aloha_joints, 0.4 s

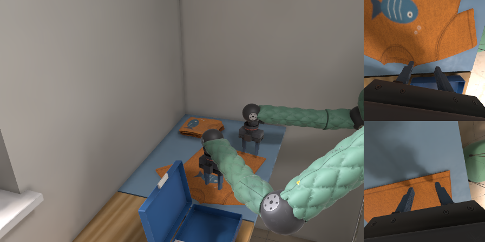R joints 1 28 -7 102 28 -98 -59, 611 -401 38, 0 0 -100, -95 32 0, 53. L joints 46 19 -72 86 -131 88 -53, 729 -41 85, 0 0 -100, -91 41 0, 53. Torso joints 945. Base. Camera 496 1183 1008, 25 -86 -45, -97 -25 -5
[0.803, 0.326, -1.249, 1.499, -2.291, 1.537, -0.932, 0.48, 0.011, 0.482, -0.129, 1.788, 0.485, -1.707, -1.028, 0.48, 0.945, 0.000, 0.000, 0.000]

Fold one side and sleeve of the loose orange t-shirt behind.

[0.771, 0.296, -1.261, 1.421, -2.329, 1.477, -0.872, 0.45, 0.010, 0.481, -0.132, 1.777, 0.484, -1.696, -1.031, 0.45, 0.945, 0.000, 0.000, 0.000]
